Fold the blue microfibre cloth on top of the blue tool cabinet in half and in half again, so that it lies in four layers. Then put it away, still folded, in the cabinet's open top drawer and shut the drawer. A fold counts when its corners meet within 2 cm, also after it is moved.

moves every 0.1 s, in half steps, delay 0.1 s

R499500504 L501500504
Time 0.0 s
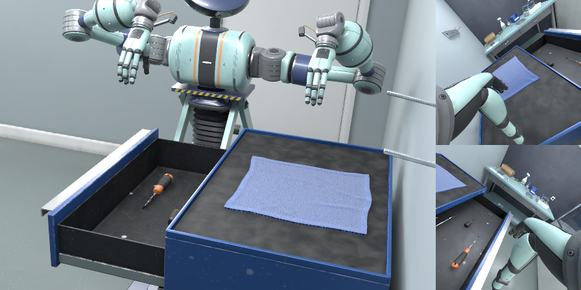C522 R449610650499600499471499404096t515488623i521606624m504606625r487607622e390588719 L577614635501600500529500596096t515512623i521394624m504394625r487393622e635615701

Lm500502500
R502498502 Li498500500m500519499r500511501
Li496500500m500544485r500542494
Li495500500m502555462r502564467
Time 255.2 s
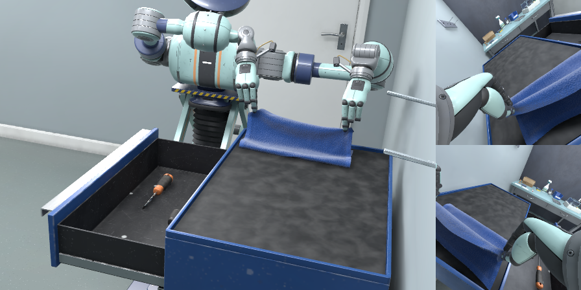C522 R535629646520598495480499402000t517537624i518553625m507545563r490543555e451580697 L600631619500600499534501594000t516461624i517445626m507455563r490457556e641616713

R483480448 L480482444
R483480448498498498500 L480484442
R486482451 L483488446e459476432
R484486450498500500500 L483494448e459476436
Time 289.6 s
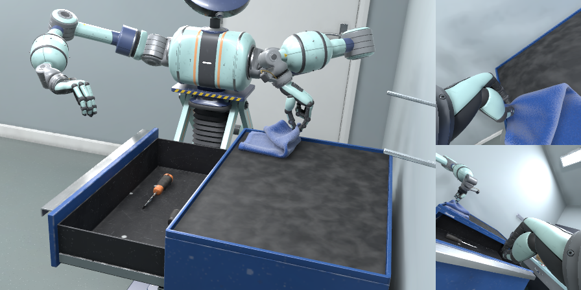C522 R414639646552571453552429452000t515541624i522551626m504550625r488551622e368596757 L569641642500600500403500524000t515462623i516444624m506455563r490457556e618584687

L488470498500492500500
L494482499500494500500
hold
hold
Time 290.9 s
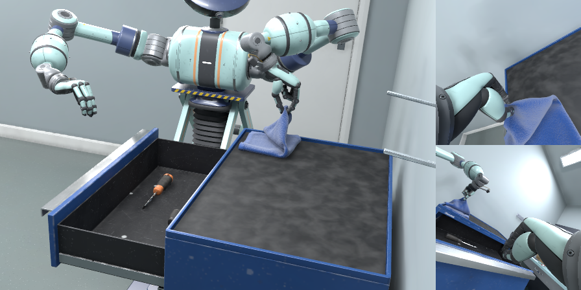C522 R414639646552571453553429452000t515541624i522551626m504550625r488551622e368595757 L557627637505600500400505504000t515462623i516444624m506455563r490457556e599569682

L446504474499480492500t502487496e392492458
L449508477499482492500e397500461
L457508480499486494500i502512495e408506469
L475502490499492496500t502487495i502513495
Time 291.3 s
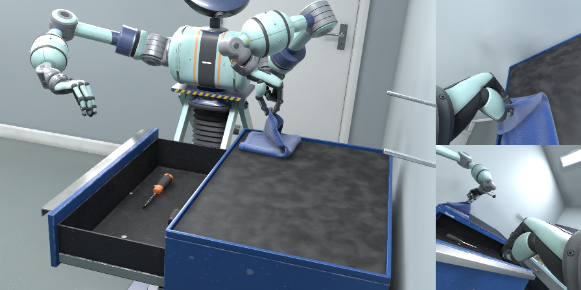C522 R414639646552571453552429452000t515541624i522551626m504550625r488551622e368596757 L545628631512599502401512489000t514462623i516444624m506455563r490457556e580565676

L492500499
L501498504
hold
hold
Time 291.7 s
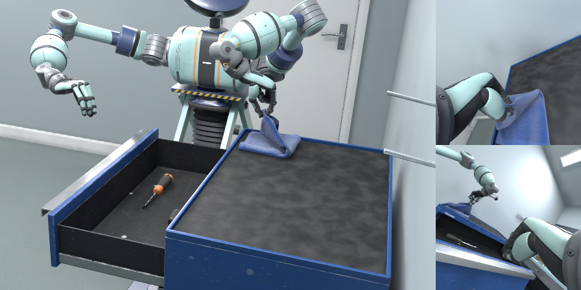C522 R414639646552571453552429452000t515541624i522551626m504550625r488551622e368596757 L542629629514599502402514485000t514461623i516444624m506455563r490457556e574564675

hold
L487512496501494496500
L473524491499488492500e426524469
L466534488502484490500e410528470
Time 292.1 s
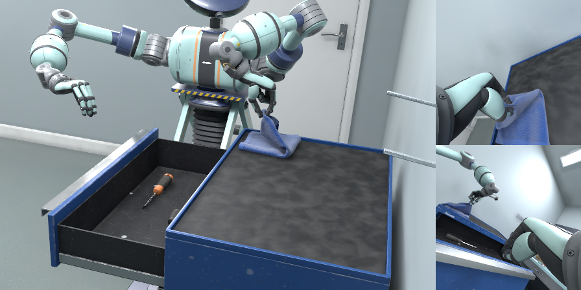C522 R414639646552571453552429452000t515541624i522551626m504550625r488551622e368596757 L541629629514599503402515484000t514461623i516444624m506455563r490457556e572565674

L464534487502484490500e408534471
L467538490502488490500e416544471
L475538493501490492500e430546471
L481538495501492496500
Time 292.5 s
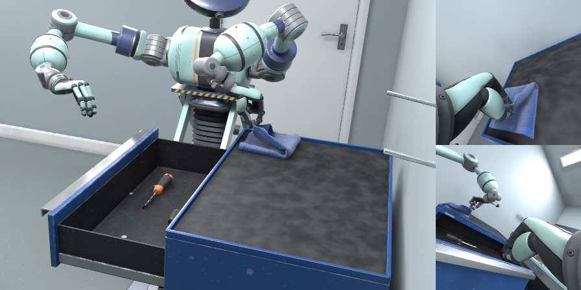C522 R414639646552571453552429452000t515541624i522551626m504550625r488551622e368596757 L534637625522597506406523473000t514461623i516444624m506455563r490457556e558569670

L485534495501494496500
L492522499t502493497i501508497m500500502r500500502
Lt502504500i500497500m500501506r500502506
Lt501511501i499490501m500503508r500501507
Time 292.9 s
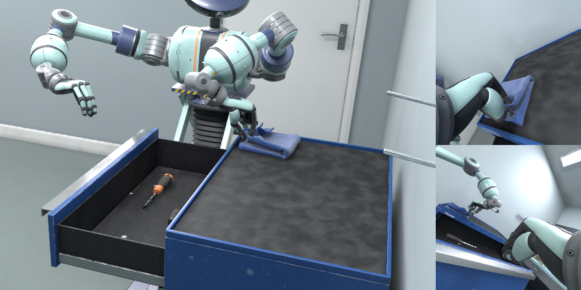C522 R414639646552571453552429452000t515541624i522551626m504550625r488551622e368596757 L531644624525597509408526470000t514461623i516444624m506455563r490457556e551574667

Lt501512501i499488501m500501508
Lt500510501m500500505r500501505
Lt500504501m500499503
Li500499500m500500502
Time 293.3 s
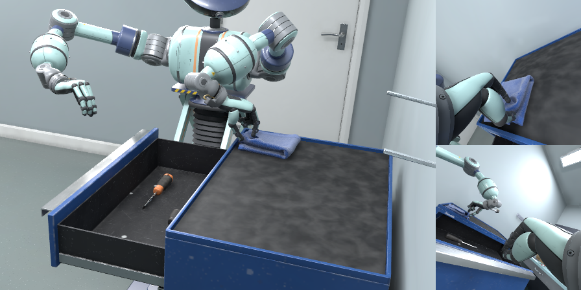C522 R414639646552571453552429452000t515541624i522551626m504550625r488551622e368596757 L531644624524597508408526470013t515473624i515433625m506457572r490459563e551574667

Li500501500
hold
L501494504
L501476504e473504503
L503454505e467486514
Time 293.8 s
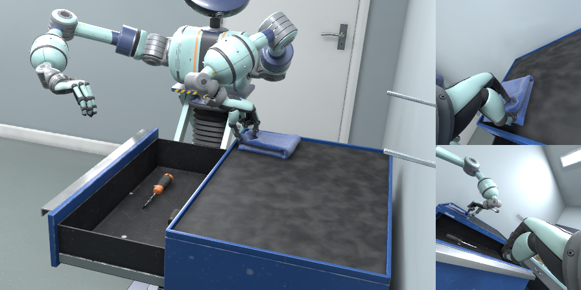C522 R414639646552571453552429452000t515541624i522551626m504550625r488551622e368596757 L531644624524597508408526470014t515474625i515433625m507457574r490460566e551574667

L506440509498502502500e474478518
L512440514498506502500e491478517
L525454521499516508500e527480511
L538470527500524512500e561482509
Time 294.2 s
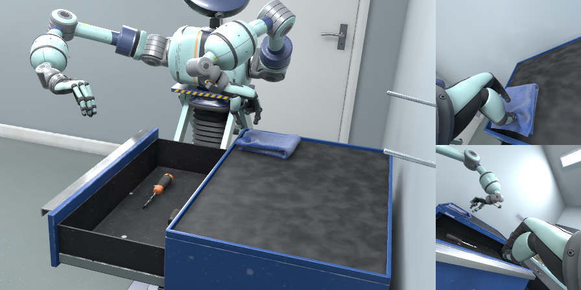C522 R414639646552571453552429452000t515541624i522551626m504550625r488551622e368596757 L532633625524597507407525471014t515474625i515433625m507457574r490460566e550565673

L545478534499530516500e577484512
L548482537497530516500
L550486537499530514500
L550492537500532512500
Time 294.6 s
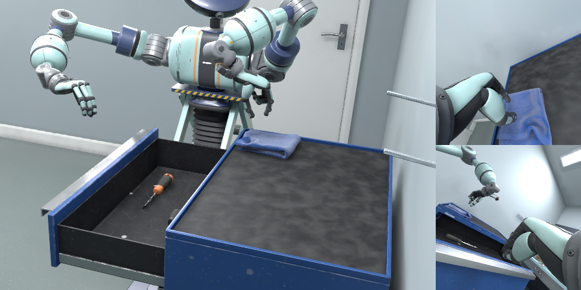C522 R414639646552571453553429452000t515541624i522551626m504550625r488551622e368596757 L540628631514599501401514491014t515474625i515433625m507457574r490460566e569558679

L552500538502534511500
L554504536503534509500
L556506537503534509500e587532512
L554506536503532509500e590546508
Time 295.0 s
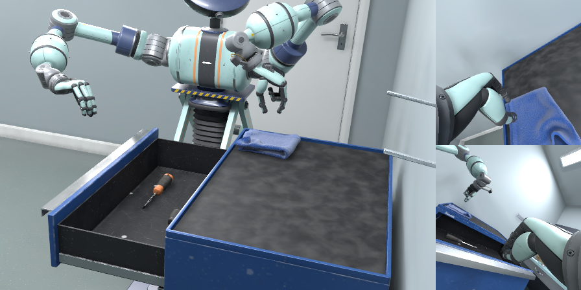C522 R414639646552571453552429452000t515541624i522551626m504550625r488551622e368596757 L550628638506600499401506515014t515474625i515433625m507457574r490460566e589557687

L547506531503528507500e579554502
L536506525501522504500e556550496
L520502514502512502500e524532490
hold
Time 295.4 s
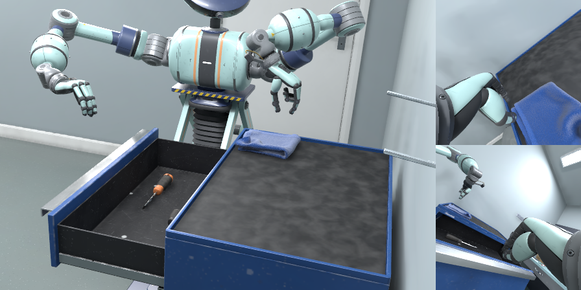C522 R414639646552571453553429452000t515541624i522551626m504550625r488551622e368596757 L559630644500600499407500536014t515474625i515433625m507457574r490460566e609567692

L499498504
hold
L499500504
L493504505500508500500
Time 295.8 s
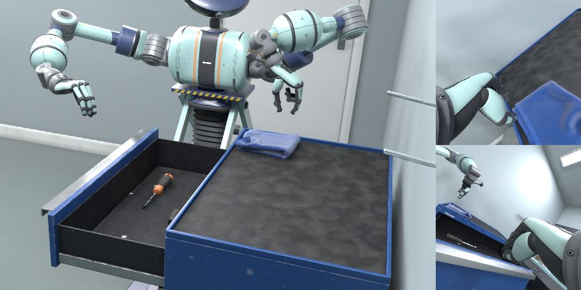C522 R414639646552571453552429452000t515541624i522551626m504550625r488551622e368596757 L560630645500600500407500537014t515474625i515433625m507457574r490460566e610569692

L483510505500518500500
L475514506500528500500
L468518507500534500500
L464522506500536500500
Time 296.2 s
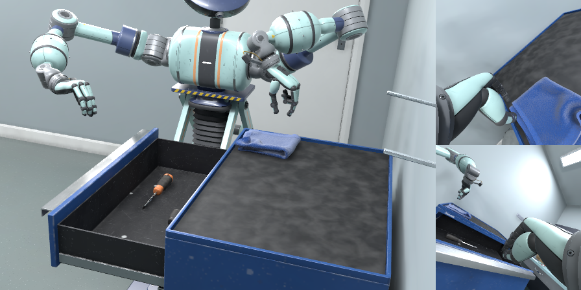C522 R414639646552571453552429452000t515541624i522551626m504550625r488551622e368596757 L557632645500600500412500548014t515474625i515433625m507457574r490460566e610569691

L464522506500536500500
L464522506500538500500
L464520508500538500500e489524470
L464520508500536502500
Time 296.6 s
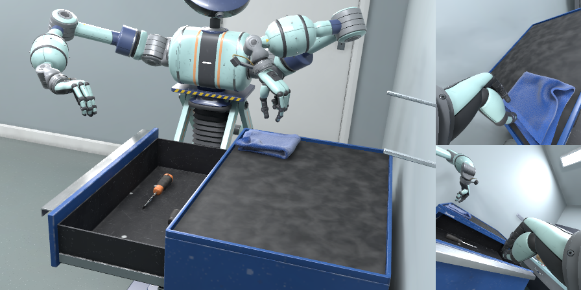C522 R414639646552571453552429452000t515541624i522551626m504550625r488551622e368596757 L549637646501600500428501570014t515474625i515433625m507457574r490460566e608570689

L466522506500536502500
L471518505498536500500
L477518506500532500500
L481520507500524500500e492522476
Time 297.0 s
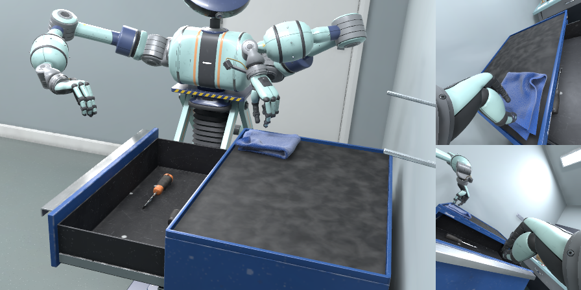C522 R414639646552571453552430452000t515541624i522551626m504550625r488551622e368596757 L542641646501600499450501586014t515474625i515433625m507457574r490460566e609574685

L483526505500514502500e488530467
L489534504e484528467
L495534503500502500500
L498522502
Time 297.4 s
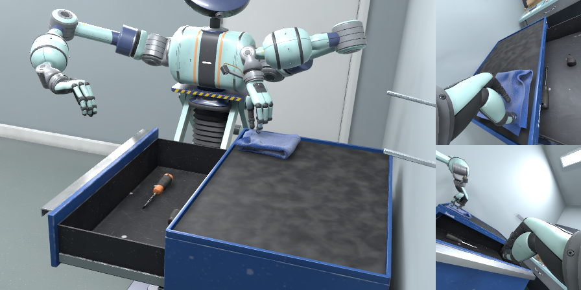C522 R414639646552571453553429452000t515541624i522551626m504550625r488551622e368596757 L538647647500600499460501592014t515474625i515433625m507457574r490460566e608579682

L499508504
hold
hold
L502500502t500499500
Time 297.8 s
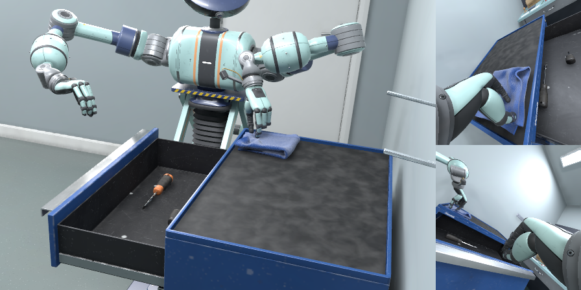C522 R414639646552571453552429452000t515541624i522551626m504550625r488551622e368596757 L538650647501600499461502592013t515473624i515433625m507457574r490460566e608580680

L502500500t500497500i500504500
L502500498t500495499i500504499
L505500497t501489498i501509498m500500497r500500497
L505500495t502485496i502513496
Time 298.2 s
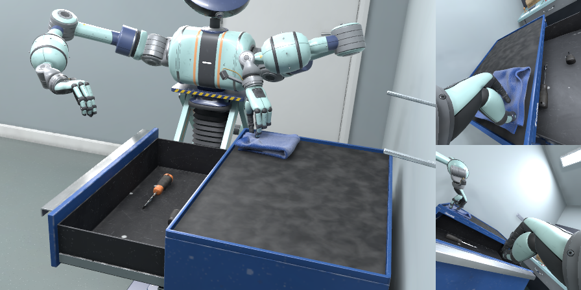C522 R414639646552571453552429452000t515541624i522551626m504550625r488551622e368596757 L538650646501600499461501592011t515471624i515435625m507457574r490460566e608580680

L505500495m500500497r500500497
L503500494i501508498m500500497r500500497
L503500496m500500497
L503500496t501493498i501507498m500500497r500500497
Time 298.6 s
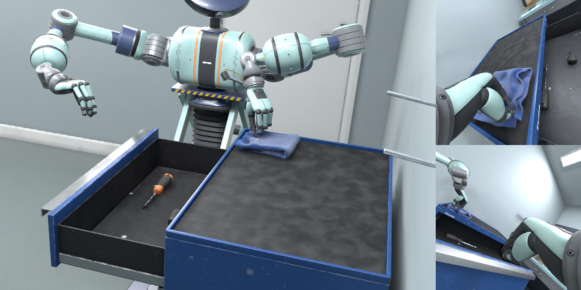C522 R414639646552571453552429452000t515541624i522551626m504550625r488551622e368596757 L539650645501600499461501592000t516462622i516443623m507457570r490460562e608581681

Lt500492498i501507498m500500497r500499497
Li501507498m500500497
L502500502t500491498i501508498m500500497r500499498
Lm500500497r500499498
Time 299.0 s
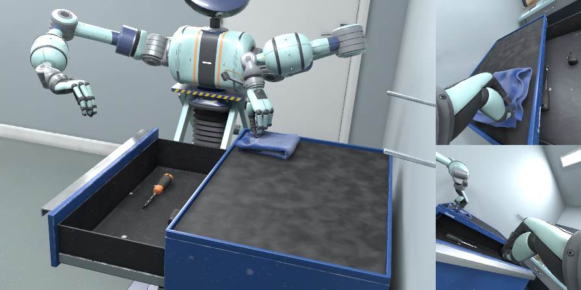C522 R414639646552571453552429452000t515541624i522551626m504550625r488551622e368596757 L539650644501600499461501592000t516462623i516443624m507457566r490459558e609581681

Lt501490497i502509497m500499498
Lt501489497i502510497r500499499
L502496502t501489496m500499499r500499499
L504486501
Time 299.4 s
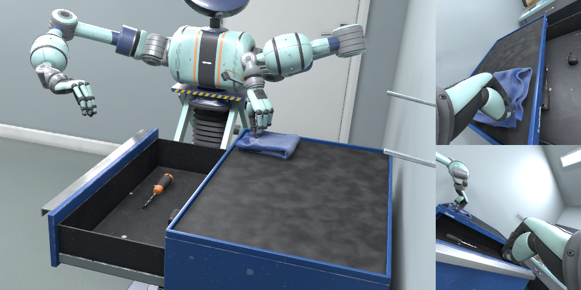C522 R414639646552571453552429452000t515541624i522551626m504550625r488551622e368596757 L539650644501600499461501592000t516462623i517443624m507456563r490458556e609581681

L508474499t500488496i501511496
L511466498
L512462500
L514464502
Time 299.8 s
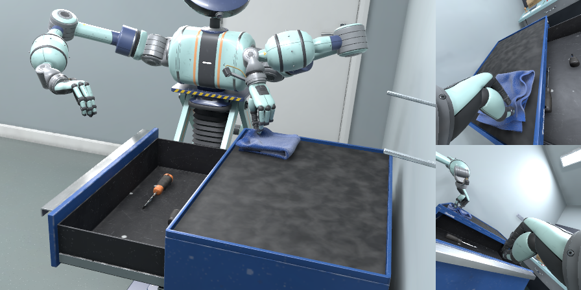C522 R414639646552571453552429452000t515541624i522551626m504550625r488551622e368596757 L540645643501600499461501592000t516462623i516444624m507455563r490457556e611581683

L513468504
L507480505
hold
hold
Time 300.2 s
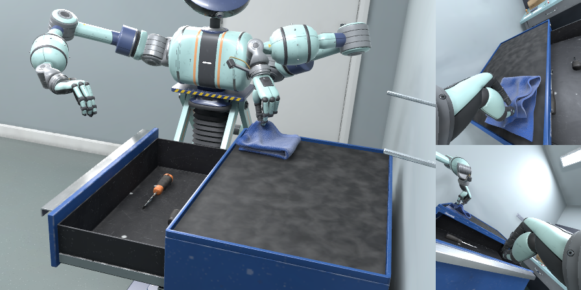C522 R414639646552571453552429452000t515541624i522551626m504550625r488551622e368596757 L542639644500600499461501592000t515462624i516444624m507455563r490457556e614580685

hold
hold
L503504515
L504512525
L503524519
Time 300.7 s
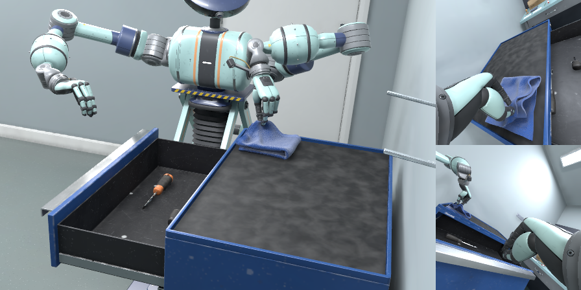C522 R414639646552571453552429452000t515541624i522551626m504550625r488551622e368596757 L542640644501600499461501592000t515462624i516444624m507455563r490457556e614580686

L503534509e487506483
L502524502t501494498i501505498m500500502r500501502
Lt500506500i500495500m499501507r500502506
Lt500513501i499488501r500503507
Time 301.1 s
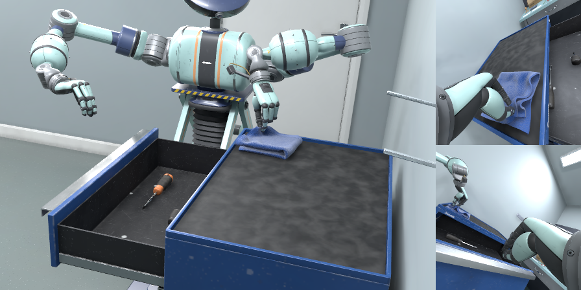C522 R414639646552571453552429452000t515541624i522551626m504550625r488551622e368596757 L543646646501600499461501592000t515462624i516443624m507455563r490457556e614581685

L501498504t500515501i499488501m499501509r500502507
Li499491501r500500505
Lt499504500i499497500
hold
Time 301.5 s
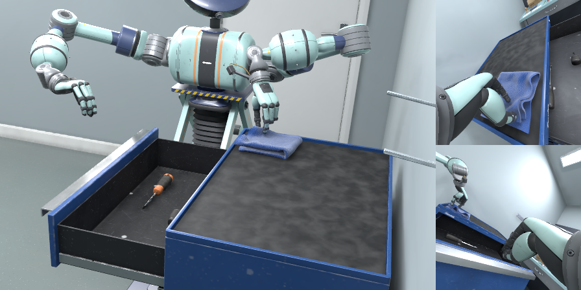C522 R414639646552571453552429452000t515541624i522551626m504550625r488551622e368596757 L543645647501600499461501592016t515475624i515431625m506457573r490460565e614581685

hold
hold
L502494502
L500476502
L501456504t500501500i500498500
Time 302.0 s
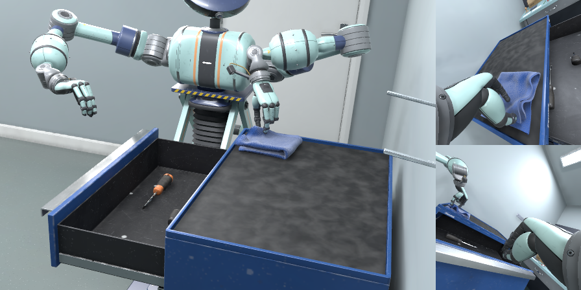C522 R414639646552571453552429452000t515541624i522551626m504550625r488551622e368596757 L543644646501600499461501592017t515476624i515431625m506457574r490459566e614581685

L509444508500498500500t500505500i500495500
L518444511500494500500
L532462516502490502500
L538484517502486502500
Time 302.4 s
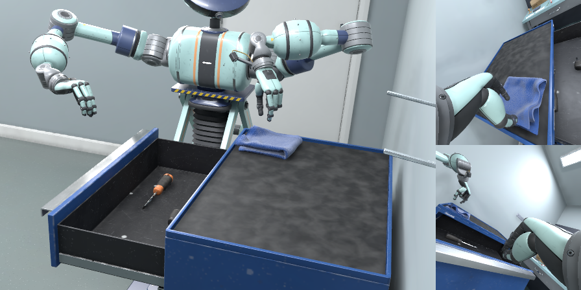C522 R414639646552571453552429452000t515541624i522551626m504550625r488551622e368596757 L545634648500600499458501591024t515480624i515426625m506457574r490459566e616580688

L528498513502490500500
hold
hold
hold
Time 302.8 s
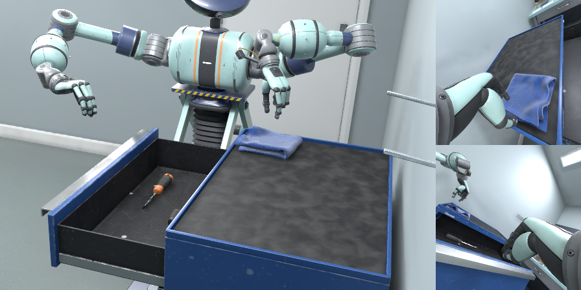C522 R414639646552571453553429452000t515541624i522551626m504550625r488551622e368596757 L550634649500600500453500588025t514481624i515426625m506457574r490459566e620582691

hold
L493498503495492495500t501501500i500499500
L485498503490484488500t501503500i500497500e441456467
L477498506487480483500e422444462
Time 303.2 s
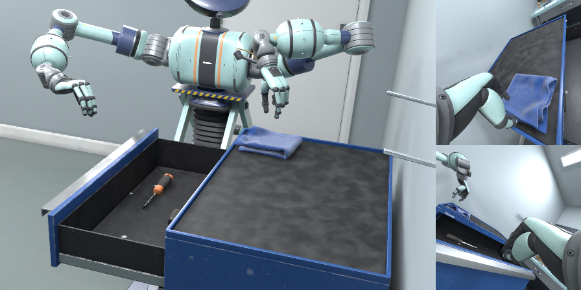C522 R414639646552571453553430452000t515541624i522551626m504550625r488551622e368596757 L549634649502600498450503586025t515481624i515425625m506457574r490459566e618580690

L475498506483476483500t500502500e408446459
L475498506483474483500
L475500506483476481500
L474500508483476481500e388460470
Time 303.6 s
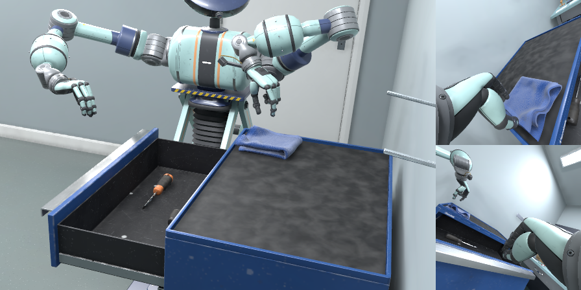C522 R414639646552571453552429452000t515541624i522551626m504550625r488551622e368596757 L544633649517598488437520575029t515483624i515423625m506457574r490459566e602569684

L473500505483474481500e380456480
L475498506483474483500e380460491
L475500506483474483500e379468495
L477502504483474481500e378476499
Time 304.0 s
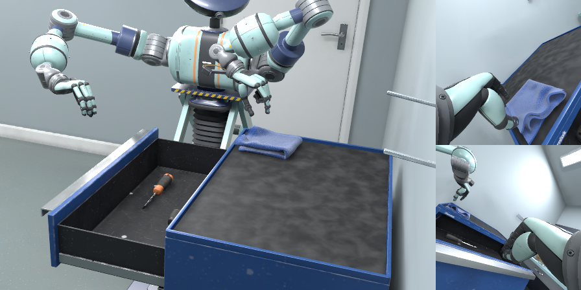C522 R414639646552571453552429452000t515541624i522551626m504550625r488551622e368596757 L539634649536591480428540556029t515483624i515423625m506457574r490459566e573556682

L479502504485474481500e382488501
L479502504483476483500e396504493
L481502505483476483500
L485504503485476481500
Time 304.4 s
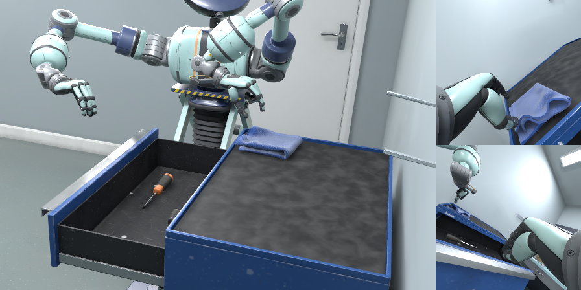C522 R414639646552571453552429452000t515541624i522551626m504550625r488551622e368596757 L536634650550584478426555539029t515483624i515423625m506457574r490459566e556554683

L490510500487478483500
L494520499492486490500e445534480
L496530497
L503536496
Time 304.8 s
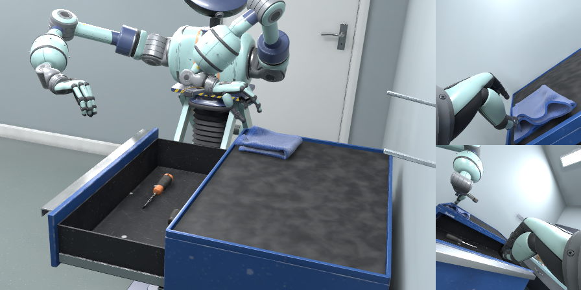C522 R414639646552571453552429452000t515541624i522551626m504550625r488551622e368596757 L534638649561577480428564525029t515483624i515423625m506457574r490459566e541559680

L509534497
L508520499
hold
hold
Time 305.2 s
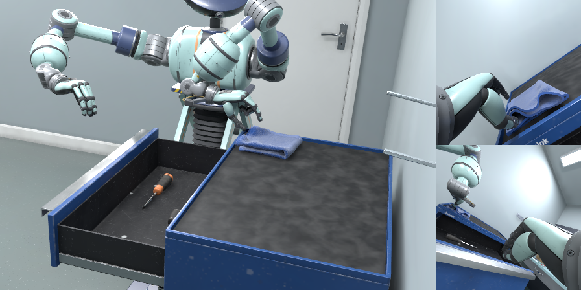C522 R414639646552571453552430452000t515541624i522551626m504550625r488551622e368596757 L535643648561577480428564525029t515483624i515423625m506457574r490459566e540562678

hold
L510504500498500500500
L521508498
L527506497
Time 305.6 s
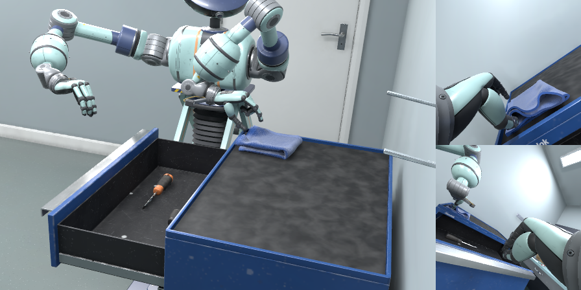C522 R414639646552571453552429452000t515541624i522551626m504550625r488551622e368596757 L536643647561576479428565524029t515483624i515423625m506457574r490459566e541562678

L527498497
L522488502
L515480509
L508482522
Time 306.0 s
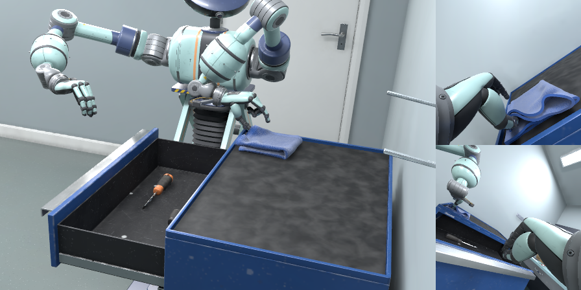C522 R414639646552571453552429452000t515541624i522551626m504550625r488551622e368596757 L541643647561576479428565525029t515483624i515423625m506457574r490459566e545561677

L506490534
L507496542
L506496544
L504494543
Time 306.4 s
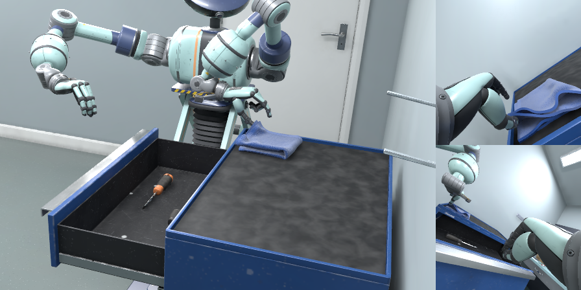C522 R414639646552571453552429452000t515541624i522551626m504550625r488551622e368596757 L542641653561576479428565525029t515483624i515423625m506457574r490459566e546558680

L505488541500502502500t500502500i500499500e494492511
L505472527503508507500t500505500i500495500e519480520
L506458511508514514500e551472521
L511456498511520518500e578476516
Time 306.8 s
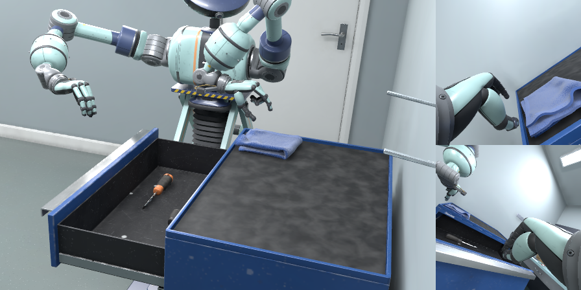C522 R414639646552571453552429452000t515541624i522551626m504550625r488551622e368596757 L543636660556580477426560530034t515487624i515419625m506457574r490459566e551552686

L514464488512524523500
L515478486515526521500
L512490488517526519500
L512496490519528518500
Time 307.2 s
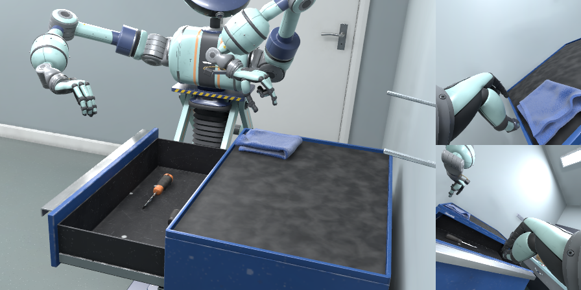C522 R414639646552571453553429452000t515541624i522551626m504550625r488551622e368596757 L545631657540588477425547547036t515488624i515418625m506457574r490459566e567548690

L512498490519528518500
L514502488519528520500
L515504486519526520500e592552486
L513504486519528518500e598576475
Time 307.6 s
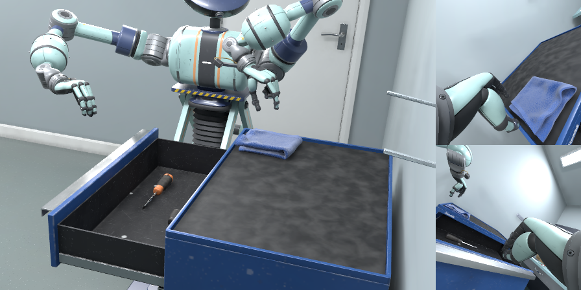C522 R414639646552571453552429452000t515541624i522551626m504550625r488551622e368596757 L547632654523596483432528567036t515488624i515418625m506457574r490459566e587552693

L513504484519528518500e594590472
L515506484519526520500e584582487
L515504486517526519500e570578492
L510502490516524515500e552570491
